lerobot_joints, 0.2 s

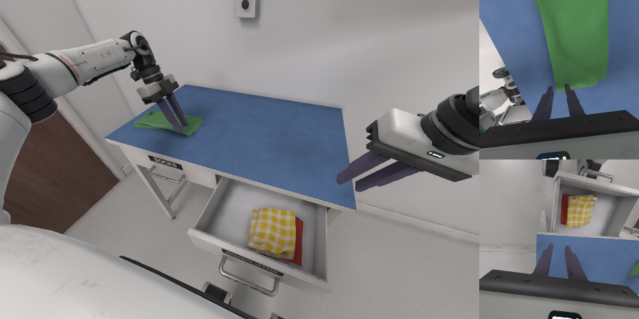R joints 98 47 -79 118 96 -88 73, 430 -128 866, 21 20 -96, -1 98 21, 31. L joints 99 50 -101 49 -65 92 90, 560 413 800, 0 -31 -95, 100 1 -1, 30. Torso joints 182. Base. Head 20 46. Camera 146 28 1153, 66 24 -72, 34 -94 0
{"right_j1.pos": 98.4, "right_j2.pos": 46.9, "right_j3.pos": -78.6, "right_j4.pos": 117.9, "right_j5.pos": 95.6, "right_j6.pos": -87.8, "right_j7.pos": 73.3, "right_grip.pos": 24, "left_j1.pos": 99.5, "left_j2.pos": 50.1, "left_j3.pos": -101.2, "left_j4.pos": 49.2, "left_j5.pos": -64.5, "left_j6.pos": 91.5, "left_j7.pos": 89.7, "left_grip.pos": 23, "t1.pos": 182.2, "forward.pos": 0.0, "left.pos": 0.0, "turn_left.pos": 0.0, "pan.pos": 20.0, "tilt.pos": 45.7}

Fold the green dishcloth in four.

{"right_j1.pos": 98.4, "right_j2.pos": 46.9, "right_j3.pos": -78.6, "right_j4.pos": 117.9, "right_j5.pos": 95.6, "right_j6.pos": -87.8, "right_j7.pos": 73.3, "right_grip.pos": 24, "left_j1.pos": 99.4, "left_j2.pos": 50.2, "left_j3.pos": -101.2, "left_j4.pos": 49.4, "left_j5.pos": -64.6, "left_j6.pos": 91.2, "left_j7.pos": 89.8, "left_grip.pos": 23, "t1.pos": 182.2, "forward.pos": -0.2, "left.pos": 0.0, "turn_left.pos": 0.0, "pan.pos": 19.9, "tilt.pos": 45.8}
